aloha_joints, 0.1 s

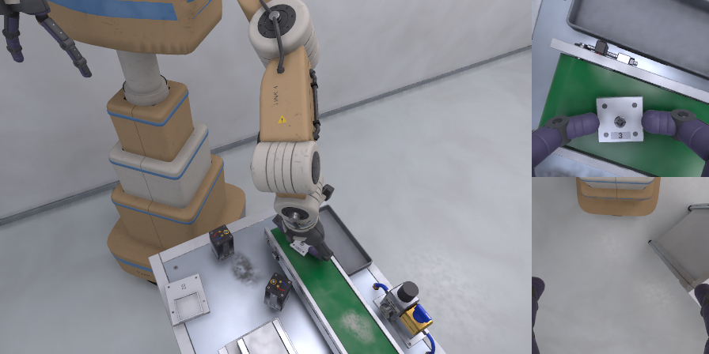R joints 124 -13 -94 92 -77 32 107, 283 24 1116, 0 0 -100, 0 100 0, 126, tips 0 -74 146, 0 74 147. L joints 78 43 -111 37 -77 11 -27, 358 558 852, -23 10 -97, 40 92 0, 32, tips 0 25 131, 0 -24 131. Torso joints 570. Camera 720 560 1461, -64 -16 -75, -28 96 4
[1.361, 0.747, -1.941, 0.640, -1.343, 0.196, -0.469, 0.25, 0.000, 0.025, 0.131, 0.000, -0.024, 0.131, 2.165, -0.224, -1.636, 1.601, -1.341, 0.561, 1.872, 1.00, 0.000, -0.074, 0.146, 0.000, 0.074, 0.147, 0.570]

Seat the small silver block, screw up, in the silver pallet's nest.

[1.360, 0.747, -1.941, 0.639, -1.343, 0.197, -0.470, 0.13, 0.000, 0.023, 0.128, 0.000, -0.018, 0.128, 2.165, -0.224, -1.636, 1.600, -1.341, 0.562, 1.872, 1.00, 0.000, -0.074, 0.146, 0.000, 0.074, 0.147, 0.570]
